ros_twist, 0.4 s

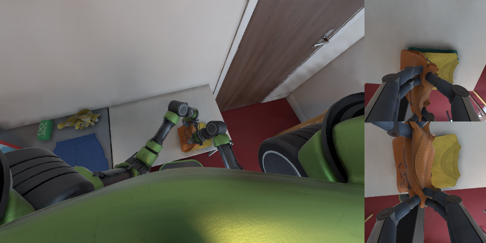R 274 -115 160, 5 1 -100, 14 -99 0, 1, tips 0 -15 143, 12 3 146, -12 4 145. L 395 -94 160, -5 -1 -100, 15 -99 0, 1, tips 0 7 142, 12 -11 145, -12 -11 145. Base. Camera 88 -7 990, 36 -4 -93, -12 -99 0

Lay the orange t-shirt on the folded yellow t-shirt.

right_twist: {linear: {x: 0.009, y: -0.045, z: -0.049}, angular: {x: 0.00, y: 0.00, z: 0.00}}
right_gripper: {position: 0.000}
right_thumb: {thumb_x: 0.000, thumb_y: 0.000, thumb_z: 0.000}
right_index: {index_x: 0.000, index_y: 0.000, index_z: 0.000}
right_middle: {middle_x: 0.000, middle_y: 0.000, middle_z: 0.000}
left_twist: {linear: {x: 0.009, y: -0.043, z: -0.050}, angular: {x: 0.00, y: 0.00, z: 0.00}}
left_gripper: {position: 0.000}
left_thumb: {thumb_x: 0.000, thumb_y: 0.000, thumb_z: 0.000}
left_index: {index_x: 0.000, index_y: 0.000, index_z: 0.000}
left_middle: {middle_x: 0.000, middle_y: 0.000, middle_z: 0.000}
cmd_vel: {linear: {x: 0.000, y: 0.000}, angular: {z: 0.000}}
